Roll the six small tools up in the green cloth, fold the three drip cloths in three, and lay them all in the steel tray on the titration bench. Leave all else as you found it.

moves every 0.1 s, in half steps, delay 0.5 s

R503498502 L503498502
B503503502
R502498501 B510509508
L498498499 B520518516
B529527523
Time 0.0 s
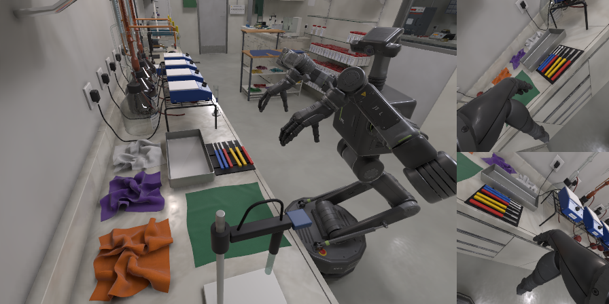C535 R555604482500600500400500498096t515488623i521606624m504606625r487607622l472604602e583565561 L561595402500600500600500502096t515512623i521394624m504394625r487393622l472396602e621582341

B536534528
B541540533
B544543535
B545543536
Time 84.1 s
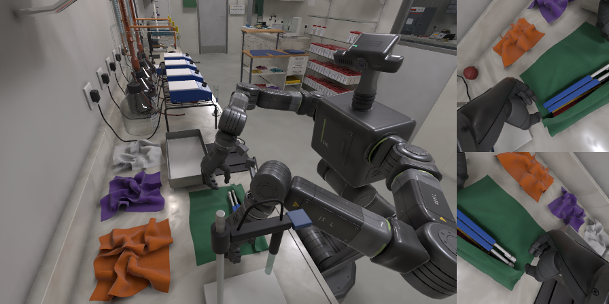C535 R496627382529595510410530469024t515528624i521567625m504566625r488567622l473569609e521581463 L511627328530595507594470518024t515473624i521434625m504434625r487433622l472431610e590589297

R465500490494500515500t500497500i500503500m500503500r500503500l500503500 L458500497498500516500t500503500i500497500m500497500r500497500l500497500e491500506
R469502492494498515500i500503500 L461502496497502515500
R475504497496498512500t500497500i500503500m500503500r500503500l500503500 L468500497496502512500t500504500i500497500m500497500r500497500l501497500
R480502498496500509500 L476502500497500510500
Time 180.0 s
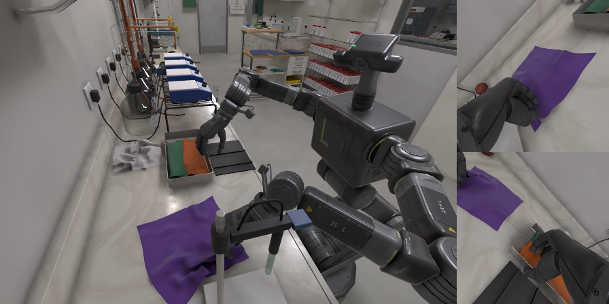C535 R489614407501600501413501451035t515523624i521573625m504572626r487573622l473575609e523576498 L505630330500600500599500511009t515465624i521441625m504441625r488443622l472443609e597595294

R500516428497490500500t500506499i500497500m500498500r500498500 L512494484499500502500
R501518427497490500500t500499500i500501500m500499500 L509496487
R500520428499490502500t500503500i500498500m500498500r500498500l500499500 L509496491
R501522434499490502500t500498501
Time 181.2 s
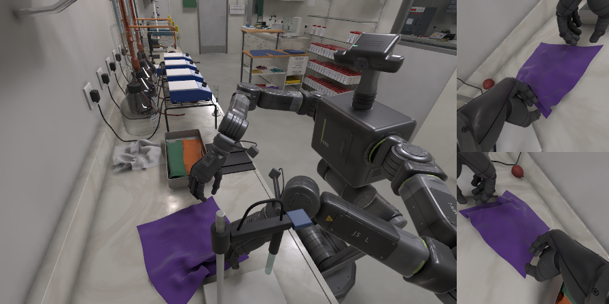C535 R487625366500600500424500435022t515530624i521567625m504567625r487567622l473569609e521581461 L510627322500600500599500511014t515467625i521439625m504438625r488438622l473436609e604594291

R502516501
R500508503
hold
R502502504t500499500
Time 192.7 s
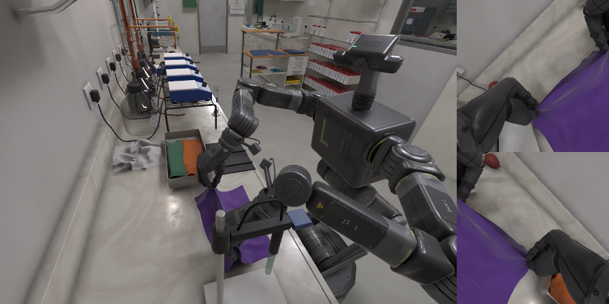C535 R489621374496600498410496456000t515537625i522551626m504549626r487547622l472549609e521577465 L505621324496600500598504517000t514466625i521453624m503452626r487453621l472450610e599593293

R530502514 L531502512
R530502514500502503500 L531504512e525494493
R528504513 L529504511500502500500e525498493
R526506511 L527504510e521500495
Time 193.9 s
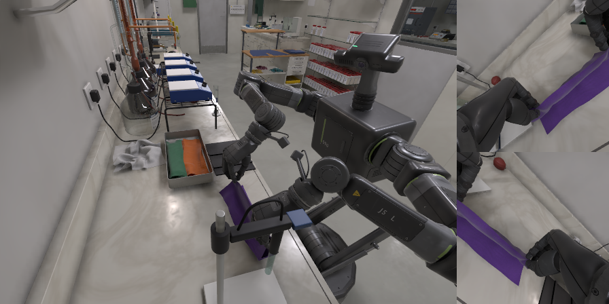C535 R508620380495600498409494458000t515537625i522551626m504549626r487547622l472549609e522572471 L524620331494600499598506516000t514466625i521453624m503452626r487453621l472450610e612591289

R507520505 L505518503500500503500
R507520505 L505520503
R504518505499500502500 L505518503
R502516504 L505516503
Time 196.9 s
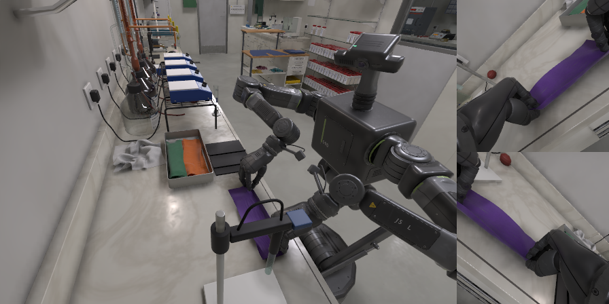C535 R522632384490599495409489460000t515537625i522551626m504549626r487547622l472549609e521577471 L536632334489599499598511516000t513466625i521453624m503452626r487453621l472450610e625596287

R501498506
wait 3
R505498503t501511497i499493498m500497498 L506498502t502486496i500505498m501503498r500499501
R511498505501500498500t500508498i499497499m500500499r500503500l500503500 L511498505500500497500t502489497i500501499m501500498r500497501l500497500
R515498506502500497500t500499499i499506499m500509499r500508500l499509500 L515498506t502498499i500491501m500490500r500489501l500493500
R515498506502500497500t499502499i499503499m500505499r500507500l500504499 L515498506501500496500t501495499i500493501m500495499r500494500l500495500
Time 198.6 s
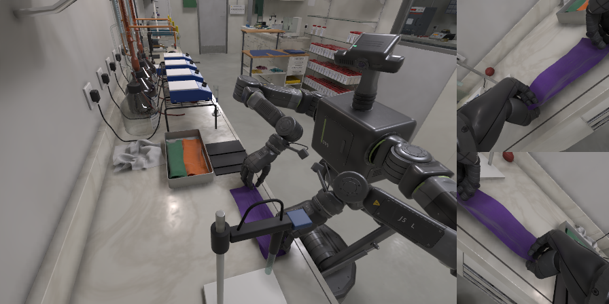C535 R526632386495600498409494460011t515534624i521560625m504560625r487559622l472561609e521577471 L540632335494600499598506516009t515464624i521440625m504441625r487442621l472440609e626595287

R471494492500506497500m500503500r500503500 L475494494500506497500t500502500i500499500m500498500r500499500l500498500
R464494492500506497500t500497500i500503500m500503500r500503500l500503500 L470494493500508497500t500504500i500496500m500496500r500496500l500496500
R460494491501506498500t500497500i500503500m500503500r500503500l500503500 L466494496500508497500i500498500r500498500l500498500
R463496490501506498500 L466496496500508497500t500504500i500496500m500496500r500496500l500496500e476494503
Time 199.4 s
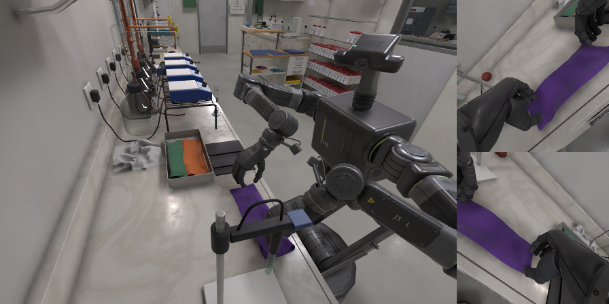C535 R519626383500600500406500465032t515523624i521570625m504571625r487571622l472573609e521575469 L535626334500600501600500509030t515475624i521431625m504431625r487430621l473428610e620594288

hold
hold
hold
R502508501 L502506501
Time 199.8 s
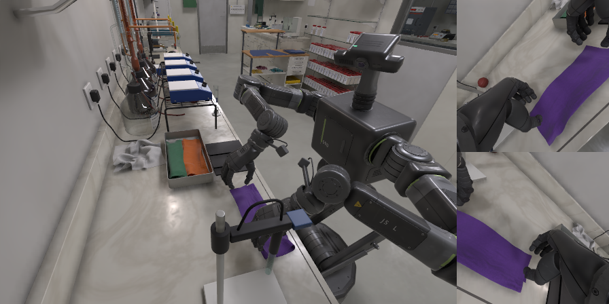C535 R511626381503600501405503470038t515520624i521574625m504574625r487574622l472576609e521575467 L528626332502600501600498503037t515479624i521427625m504427625r487427621l472425610e615593289

R503518500 L500518500
R504526498501498498500 L500526497498498499500
R506528499 L500528497
R504526501 L500524500500498500500
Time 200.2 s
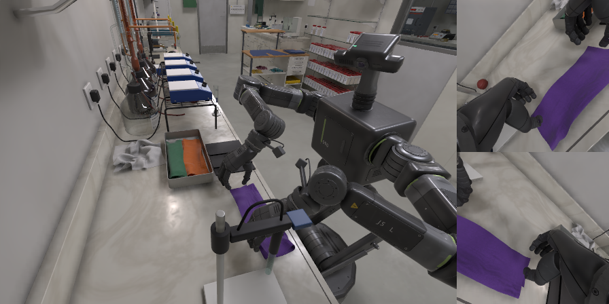C535 R509626381502600501405502470039t514520624i521574625m504575625r487575622l472577609e521575467 L526626332502600501600498502040t515480624i521426625m504426625r487425622l472423610e614593289

R503518502 L500518500
R503510502 L502510501
hold
R500502503t501499501
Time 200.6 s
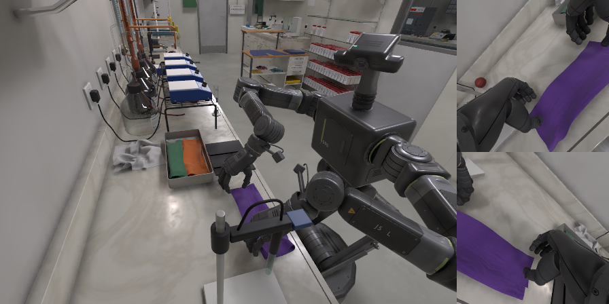C535 R510630380503600501405503470039t514520624i521574625m504575625r487575622l472577609e521577466 L526630331503600500600497503040t515480624i521426625m504426625r487425622l472423610e614594289

hold
Rt501501501i500498500m500498500r500497500l500497500 Lt500497500i500502500m500503500r500503500l500501500
R503502502500498500500t501504500i500496500m500495500r500494500l500495500 Lt500495500i500505500m500505500r500505500l500504500
R505502503t500504500l501495500 L503502502r500505500
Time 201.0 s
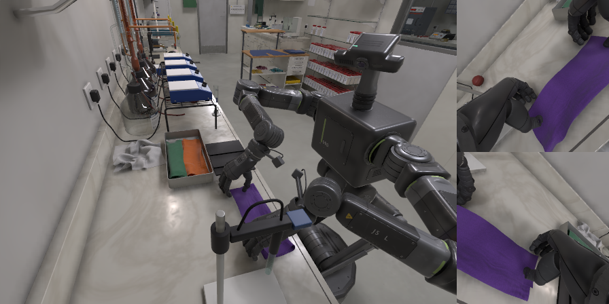C535 R510634380502600501405503470039t514521624i521574625m504575625r487575622l472577609e521579466 L526634331503600500600497504039t515480624i521426625m504426625r487425622l472423610e615596289

Rt500504500i500496500m500495500r500494500l501495500 L503502502t500495500i500505500m500505500r500505500l500504500
R503502502t500504500i500496500m500495500r500494500l500495500 L505502503t501496500i500504500m500505500r500505500l500504500
R505502503t501504500i500496500r500494500l500495500 L505502503t501496500i500504500m500505500r500505500l500504500
Rt501505500i500496500m500495500r500494500l500495500 L503502502t501495500i500505500m500505500r500505500l500505500
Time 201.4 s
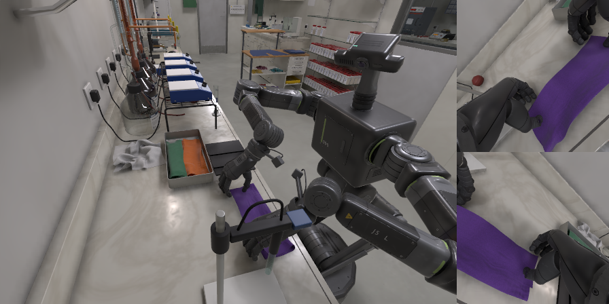C535 R510634380503600501405503470039t515520624i521574625m504574625r487574622l472576609e521579466 L526634331503600501600497504039t515480624i521426625m504426625r487426622l472424610e614596289

R504502505t501505500i500496500m500495500r500494500l500495500 L505502503i500505500m500505500r500505500l500505500
Rt501505500i500496500m500495500r500494500l500495500 L506502502t501495500i500505500m500505500r500505500l500506500
R503504502t501505500i500496500m500495500r500494500l500495500 L506502502t501495500i500505500m500505500r500505500l500506500
R505504503t500506500i500496500m500495500r500494500l500495500 Lt501495500i500505500m500505500r500505500l500506500
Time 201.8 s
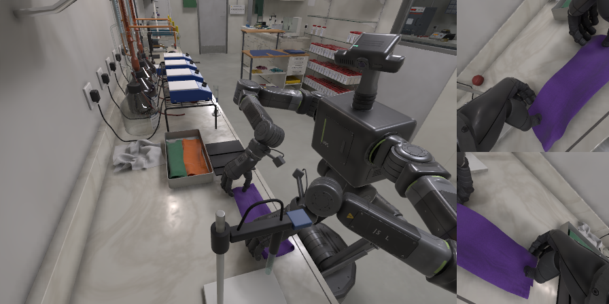C535 R511634380503600501405503469028t514524624i521568625m504567625r487565622l472569609e521579466 L527634331503600500600497504028t514476624i521433625m504434625r487433622l472429610e615596289

Rt501506500i500496500m500495500r500494500l500495500 L505502503t501494500i500505500m500505500r500505500l501506500
R502504504t501506500i500496500m500495500r500494500l500495500 Lt501494500i500506500m500505500r500505500l501506500
R502504504t501507500i500496500m500495500r500494499l500495500 Lt501494500i500506500m500505500r500505500l500506499
Rt501508499i500495500m500494499l500495500 Lt501493500i499507500m500506500r500505500l500506499
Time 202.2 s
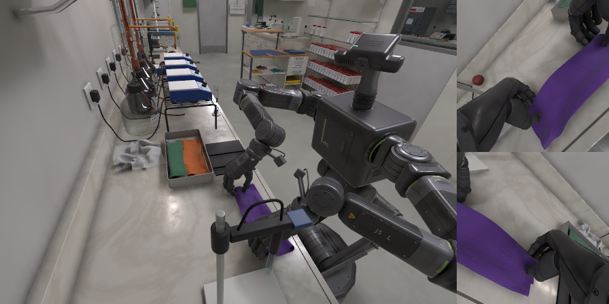C535 R511634380503600501405503469019t515528625i521563625m504561625r487558622l472562609e521579466 L527634331503600500600497504018t514472625i521439625m504439625r487440622l472436610e616596288

Rt501504499i500495500m500493499l500494500 L502504501t501492500i499507499m500506500r500505500l500506500
Ri500495500m500493499 Lt501491499i500508498m500506500r500505500
Ri500495500m500495500 Lt501491497i500506498m501503498
Ri500494499m500496500 Lt501486496i499507498m501505498
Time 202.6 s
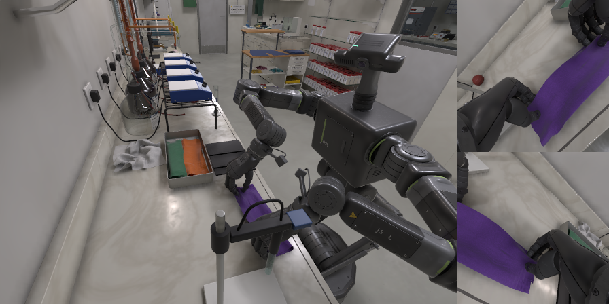C535 R512633380503600501405503469011t514532625i521558625m504557626r487550622l472556609e521579466 L528633331503600500600497504008t514468625i522444626m504445626r487446622l473444610e616596288

Rt500502500m500499500 Lt502482494i499508497m501506497
Rt501508498m500498499
Rt501513497i499495498m501497498
Rt501515496i499494498m501496498 Lt501483495
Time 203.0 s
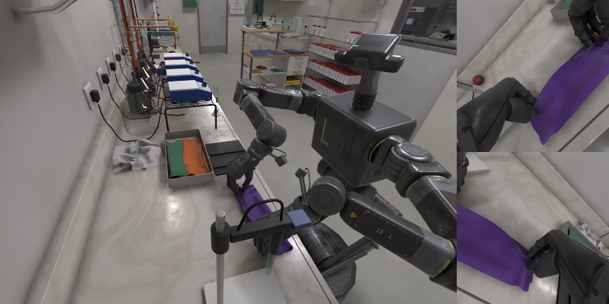C535 R512633380503600501405503469002t515535625i521553626m504550625r487547621l472550609e521579466 L528633331502600500600498504000t514465626i521450625m503450627r487452622l472450610e616596288

hold
Ri499493497 L502504501
Ri499493497
Rm500495498
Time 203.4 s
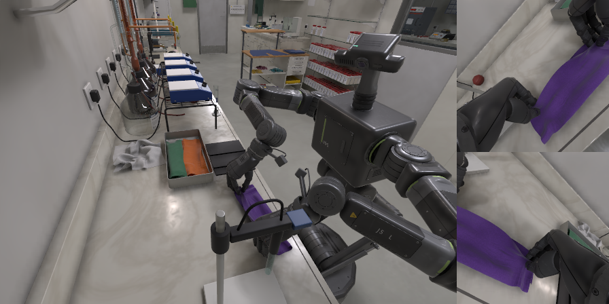C535 R512633380503600501405503469000t515534625i521551626m504549626r487547621l472549609e521579466 L528633331502600500600498504000t515464625i522451625m504450626r487453622l472451609e616596288

hold
Rm500496498
R500500503t501509498i500498499m500501499r500504501l500504500
R499498504t501503499i500503500m500506499r500508501l500508500
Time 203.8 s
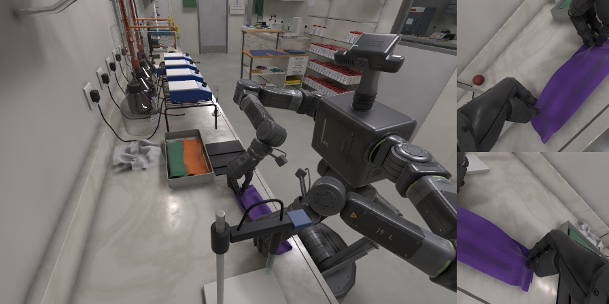C535 R512633380503600501405503469000t515536625i521551626m504549626r487547621l472549609e521579466 L528633331502600500600498504000t515464626i522451625m504450626r487453622l472451609e616596288

R498496503t500498499i500509500m500510499r500508500l500509500
R499492502t500499500i500505500m501507500r500507500
R500490500t500493500i500508499m500509500r500509500l500507500
R500492500t500496500i500503499m500504500r500506500
R499492502t500493500i500507500m500507500r500508500l500508500
R499492502t500497500i500503500m500503500r500503500l500505500
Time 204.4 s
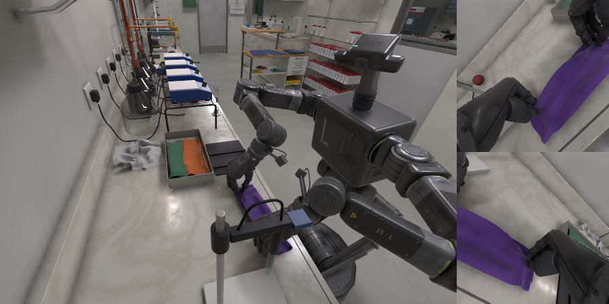C535 R512633380503600501405503469000t515537625i521553626m504551626r487551622l472553609e521579466 L528633331502600501600498504000t515464626i522451625m504450626r487453622l472451609e616596288

R499492502t500494500i500507500m500506500r500507500l500507500
R499494502500500497500t500496500i500504500r500504500
R500494500t500493500i500507500m500506500r500507500l500507500
R500494500t500496500i500503500m500503500r500503500l500503500
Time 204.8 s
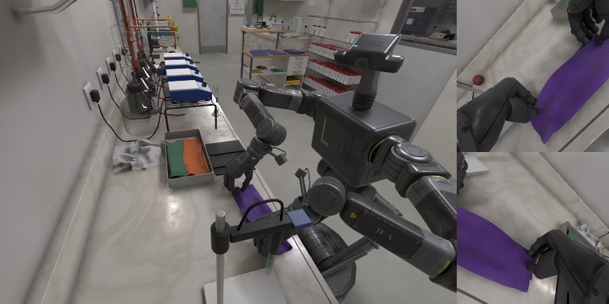C535 R512632380503600501405503469013t515533624i521561625m504561625r487561622l472562609e521578466 L528633331503600501600497504000t515464626i522451625m504450626r487453622l472451609e616596288

R500494500t500493500i500506500m500506500r500506500l500506500
R499494502t500496500i500503500m500504500r500503500l500503500
Rt500493500i500506500m500507500r500507500l500507500
hold
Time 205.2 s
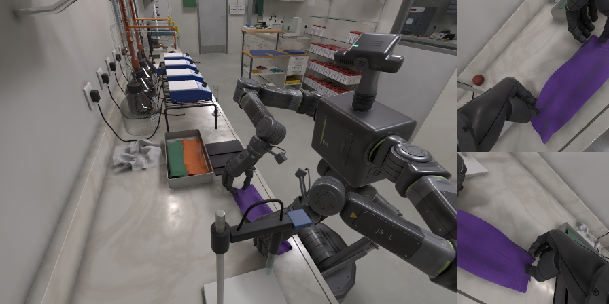C535 R511631380503600501405504469025t515527624i521567625m504567625r487568622l472570609e521578466 L528633331503600501600497504000t515464626i522451625m504450626r487453622l472451609e616596288

hold
Rr500501500
hold
hold
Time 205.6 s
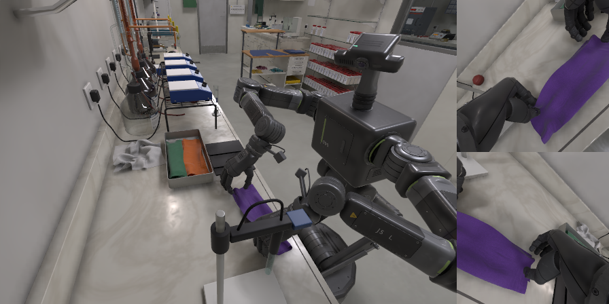C535 R511630380504600501405504469036t515521624i521573625m504572625r487573622l472575609e521578466 L528633331503600501600497504000t515464626i522451625m504450626r487453622l472451609e616596288

R502504501
R502508501500498500500
R503512500
R503514500500496500500
R503514500
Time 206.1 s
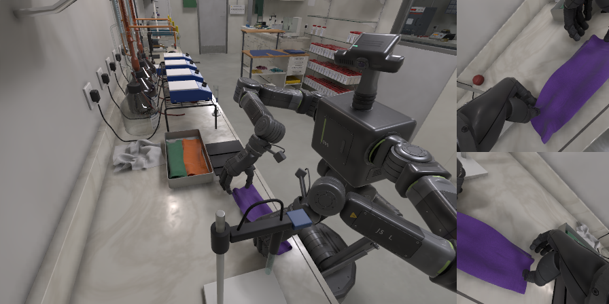C535 R511630380504600501405504469047t514516624i521577625m504578625r487579622l472581609e521578466 L528633331503600501600497504000t515464626i522451625m504450626r487453622l472451609e616596288

R502510501500498500500
R502506501500498500500
R502504501
Rt501501500
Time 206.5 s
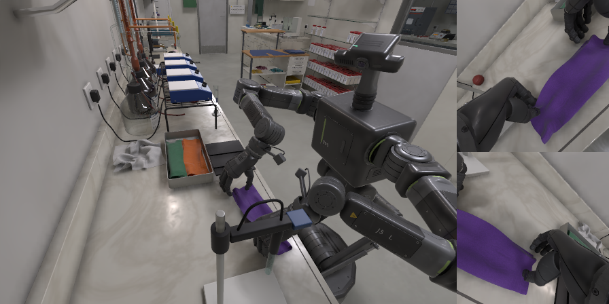C535 R511632380504600501405504468047t514516624i521577625m504578625r487579622l472581609e521579466 L528633331503600501600497504000t515464626i522451625m504450626r487453622l472451609e616596288

hold
Rt501503500i501498500m500498500r500497500l500498500
R503504502t500505500i500496500m500496500r500495500l500496500
R505504503m500496500r500495500
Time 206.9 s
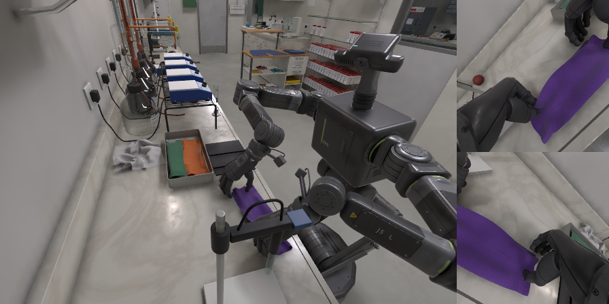C535 R511634379504600501406504466047t514515624i521577625m504578625r487579622l472581609e521580466 L528633331502600500600497504000t515464626i522451625m504450626r487453622l472451609e616596288

R505504503t500505500i500496500m500496500r500495500l501496500
R505504503i500496500m500496500r500495500l501496500
R507504505t501504500i500496500m500496500r500495500l500496500
R507504505t501504500i500496500m500496500r500494500l500496500
R507504505t501504500i500496500m500496500r500494500l500496500
Rt500504500i500496500m500496500r500494500l500495500
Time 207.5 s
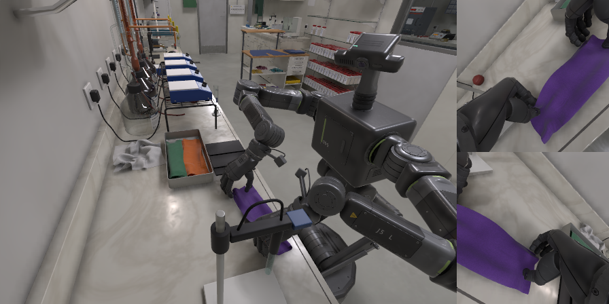C535 R512634379504600501406504466041t514518624i521575625m504574625r487574622l472577609e521580466 L528633331502600501600498504000t515464626i522451625m504450626r487453622l472451609e616596288

R505504503t500504500i500496500m500496500r500494500l500495500
R505504503t500504500i500496500m500496500r500494500l500495500
R505504503t501504500i500496500m500496500r500494500l500495500
R505504503t501504500i500496500m500496500r500494500l500494500
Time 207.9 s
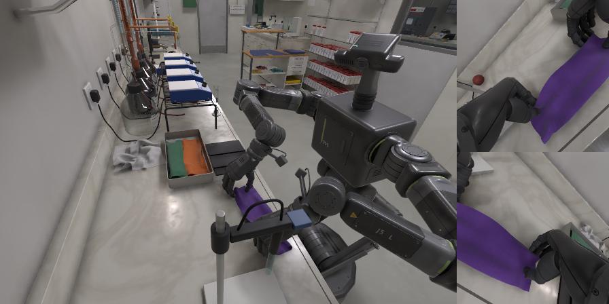C535 R513634380504600501406504466034t515522624i521571625m504569625r487567622l472572609e521580466 L528633331502600501600498504000t515464626i522451625m504450626r487453622l472451609e616596288

Rt501505500i500496500m500496500r500494500l500494500
Ri500496500m500495500r500494500l500494500
Rt501505500i500495500m500495500r500494500l500494500
Rt500506500i500495500m500495500r500494500l500494500
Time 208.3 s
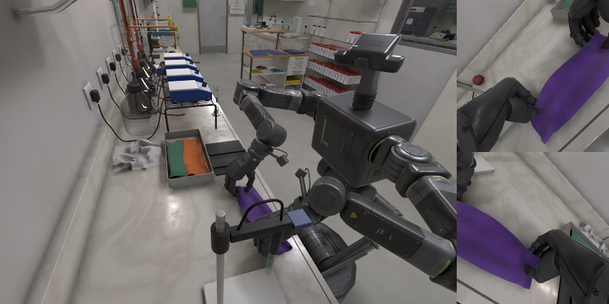C535 R513634380504600502406504466025t514525624i521567625m504564625r487559622l472566609e521580466 L528633331502600501600498504000t515464626i522451625m504450626r487453622l472451609e616596288

Ri500495500m500495500l500494500
Rt500507500i500495500m500495500l500494500
Rt501507500i500495500m500494500
Rt501502500i500494500m500494500
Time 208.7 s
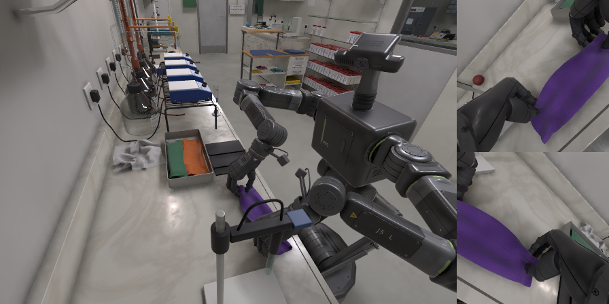C535 R514634380504600502406505466018t515528624i521563625m504560625r487553622l472559610e521579466 L528633331502600500600498504000t515464626i522451625m504450626r487453622l472451609e616596288

R500506503i500494500m500493499
Ri500493499m500497499
Rt500508498i500497499m501497498
Rt501514497i500496498m501496498
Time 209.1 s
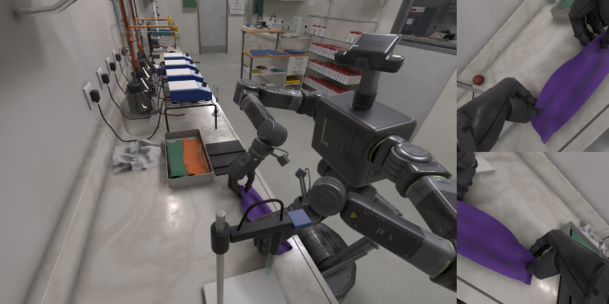C535 R514633380504600502406505466008t514532625i521556626m504554626r487547622l472551610e521579466 L528633331502600500600498504000t515464626i522451625m504450626r487453622l472451609e616596288

Rt501518495i499495497m501495497
Rt501519495m500494497
Ri500495498
Ri500495498
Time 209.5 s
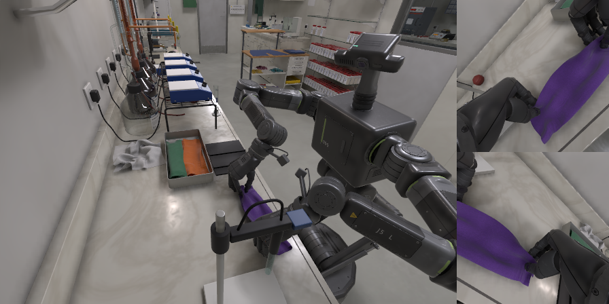C535 R514633380504600502406504466006t515530626i521551626m503551627r487547622l472549610e521579466 L528633331502600501600498504000t515464626i522451625m504450626r487453622l472451609e616596288

R502502504 L502500501
R502494504i499494498 L502492501
R500484503 L503482502
R503472502499502502500 L503472502
R505466503 L502466504
R503466502499500502500 L502466504
